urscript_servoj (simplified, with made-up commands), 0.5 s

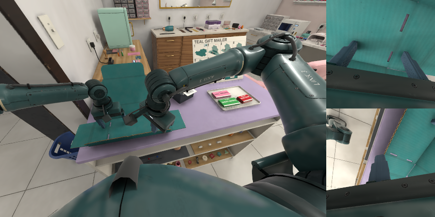R joints 100 29 -98 126 -92 78 -28, 341 -47 107, 12 9 -99, 81 56 15, 0. L joints 96 30 -114 93 95 -69 60, 484 135 15, 1 0 -100, 0 100 0, 96. Torso joints 328. Base. Head -14 46. Camera 106 -20 458, 68 -17 -72, -25 -97 0
right: servoj([1.7474, 0.5145, -1.7126, 2.1998, -1.6120, 1.3588, -0.4856])
right: rq_move(255)
left: servoj([1.6797, 0.5303, -1.9814, 1.6155, 1.6495, -1.2075, 1.0481])
left: rq_move(32)
set_torso([0.328])
set_base([0.000, 0.000, 0.0000])
set_head([-0.2512, 0.7984])

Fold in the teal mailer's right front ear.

right: servoj([1.7970, 0.5727, -1.7942, 2.3773, -1.6932, 1.4132, -1.0710])
right: rq_move(254)
left: servoj([1.6628, 0.5339, -1.9863, 1.6136, 1.6440, -1.1878, 1.0372])
